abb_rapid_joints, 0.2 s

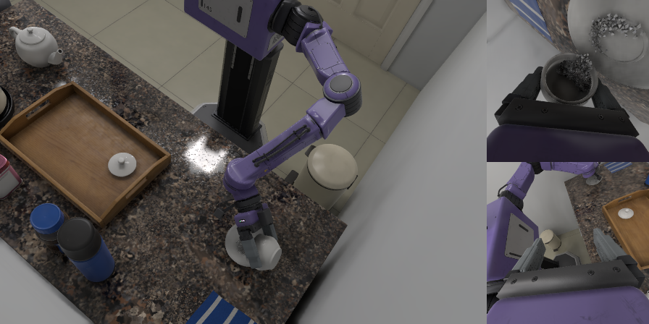R joints 142 80 74 122 130 84 -55, 353 -155 348, 2 84 -54, 98 -11 -14, 94. L joints 107 56 52 83 11 87 -60, 641 551 69, 43 78 -46, -82 13 -55, 88. Torso joints 745. Camera 982 571 1029, -47 -20 -86, -59 79 14
T_ROB_R: MoveAbsJ [141.7,80.4,74.5,121.5,130.4,83.6,-55.1], vmax, fine, tool0;
T_ROB_R: g_MoveTo 94.0;
T_ROB_L: MoveAbsJ [107.0,56.0,51.7,82.6,11.0,87.1,-60.3], vmax, fine, tool0;
T_ROB_L: g_MoveTo 88.2;
Set_torso [744.9];

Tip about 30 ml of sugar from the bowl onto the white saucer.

T_ROB_R: MoveAbsJ [141.7,80.5,74.5,121.6,130.4,83.7,-55.1], vmax, fine, tool0;
T_ROB_L: MoveAbsJ [109.3,60.8,50.3,90.2,6.1,91.7,-61.2], vmax, fine, tool0;
T_ROB_L: g_MoveTo 77.9;
